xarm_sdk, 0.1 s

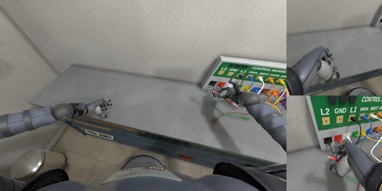R 527 -506 83, 45 34 -83, 60 -80 0, 2, tips 19 35 106, 19 57 108, 7 46 62, -10 43 56, -23 42 51. L 412 182 90, -10 -56 -82, -98 18 0, 13, tips 17 -27 107, 17 -67 107, 7 -44 74, -10 -40 66, -22 -39 60. Base. Head -2 52. Camera 125 -3 597, 62 -2 -79, -3 -100 0
right.set_servo_cartesian([526.7, -505.7, 82.9, -179.7, -34.1, 37.0])
right.set_gripper_position(14)
right.move_thumb(18.9, 34.7, 106.4)
right.move_index(19.0, 57.0, 108.2)
right.move_middle(6.8, 45.7, 62.2)
right.move_ring(-10.3, 43.0, 55.9)
right.move_little(-22.5, 42.0, 50.8)
left.set_servo_cartesian([411.7, 182.4, 89.5, -180.0, -35.0, -100.2])
left.set_gripper_position(115)
left.move_thumb(16.8, -27.3, 106.7)
left.move_index(17.3, -67.1, 107.2)
left.move_middle(6.5, -43.6, 74.0)
left.move_ring(-10.0, -40.2, 66.2)
left.move_little(-21.6, -39.2, 59.7)
base.move(0.0, 0.0, 0.0)
head.move(-1.9, 51.8)

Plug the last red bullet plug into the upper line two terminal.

right.set_servo_cartesian([524.5, -507.0, 103.6, -179.9, -33.4, 27.6])
right.set_gripper_position(0)
right.move_thumb(19.9, 53.7, 94.4)
right.move_index(22.0, 39.1, 96.2)
right.move_middle(6.8, 45.6, 62.3)
right.move_ring(-10.4, 43.1, 55.9)
right.move_little(-21.6, 41.6, 50.6)
left.set_servo_cartesian([411.8, 182.4, 89.5, -180.0, -35.0, -100.2])
left.set_gripper_position(119)
left.move_thumb(16.8, -27.4, 106.7)
left.move_index(18.0, -67.4, 107.3)
left.move_middle(6.5, -43.6, 74.2)
left.move_ring(-10.1, -40.4, 66.2)
left.move_little(-21.2, -39.3, 59.2)
